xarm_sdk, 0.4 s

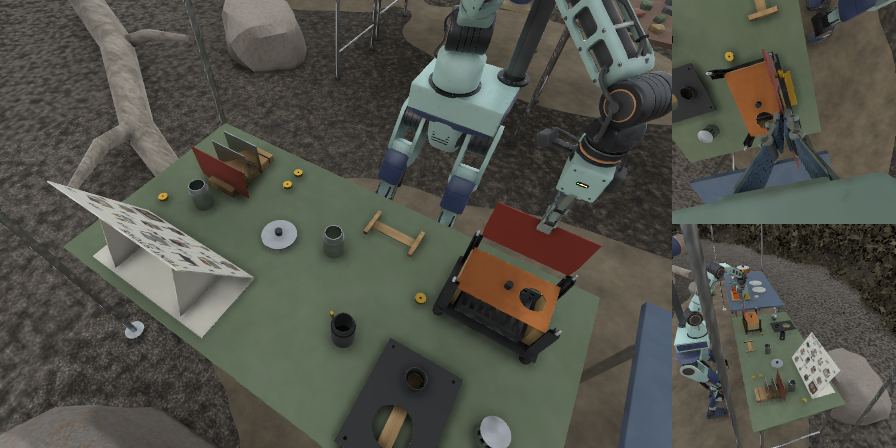R 421 351 281, -1 1 -100, -100 0 1, 2. Base. Camera 1024 240 866, -50 -33 -80, -55 84 0
arm.set_servo_cartesian([421.3, 351.4, 281.3, 179.5, 0.7, -90.2])
arm.set_gripper_position(15)
base.move(0.0, 0.0, 0.0)

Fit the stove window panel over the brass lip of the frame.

arm.set_servo_cartesian([420.6, 351.9, 247.9, 179.6, 0.7, -90.2])
arm.set_gripper_position(3)
base.move(0.2, -0.1, 0.0)
